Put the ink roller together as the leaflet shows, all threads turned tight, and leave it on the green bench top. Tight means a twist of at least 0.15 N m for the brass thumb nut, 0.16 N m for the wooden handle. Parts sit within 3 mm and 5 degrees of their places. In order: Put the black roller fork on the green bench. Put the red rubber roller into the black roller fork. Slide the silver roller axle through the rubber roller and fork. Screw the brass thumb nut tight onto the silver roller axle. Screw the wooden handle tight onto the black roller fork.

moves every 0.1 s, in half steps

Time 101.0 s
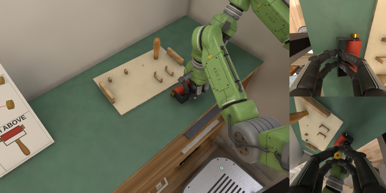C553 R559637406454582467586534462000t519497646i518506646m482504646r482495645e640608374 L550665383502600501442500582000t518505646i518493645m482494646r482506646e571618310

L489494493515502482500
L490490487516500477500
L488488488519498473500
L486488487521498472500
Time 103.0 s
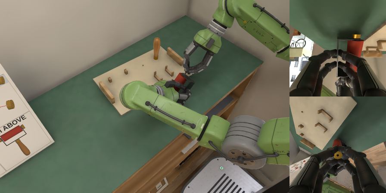C553 R545644393453582467587536467000t519497646i518506646m482504646r482495645e637611374 L539658376567557548442499582000t518505646i518493645m482493646r482505646e564617308

hold
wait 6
R499500498501502502500
R497502495
R497502495501502502500
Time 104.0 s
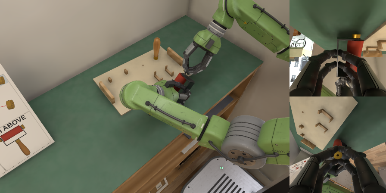C553 R544644393453582468587537467000t519497646i518506646m482504646r482495645e637611374 L539658376567557548442499582000t518505646i518493645m482493646r482506646e564617308

R497502495
R498504497501500502500
R498504497
R499504498
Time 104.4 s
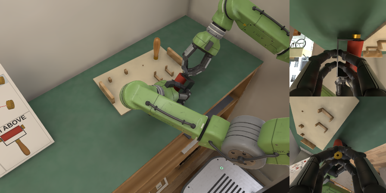C553 R543645392452582468586538467000t519497646i518506646m482504646r482495645e638612373 L539658376567557548442499582000t518505646i518493645m482493646r482506646e564617308

R499502498
hold
R501500497
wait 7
R502500499477540484500
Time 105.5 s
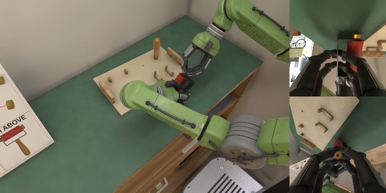C553 R543646392452582468586538467000t519497646i518506646m482504646r482495645e638612373 L539658376567557548443499582000t518505646i518493645m482493646r482506646e564617308

R502500499453580467500
R501500497445596461500
R499500498445596461500
R500500500443596462500
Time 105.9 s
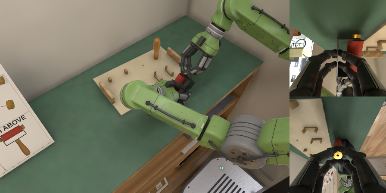C553 R543646392453582468551496414000t519497646i518506646m482504646r482495645e638608373 L539658376567557548443499582000t518505646i518493645m482493646r482506646e564617308

R502500499443596462500
R501500497442596460500
R501500497442596460500
R502500499443598462500
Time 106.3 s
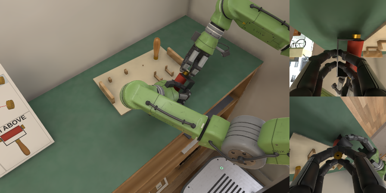C553 R543646392454582466478452415000t519497646i518506646m482504646r482495645e638604374 L539658376567557548443499582000t518505646i518493645m482493646r482505646e564617308

R502500499445598461500e502490499
R501500497443596462500e498498501
R499498498443596462500e498498501
R500500500442596460500e500500500
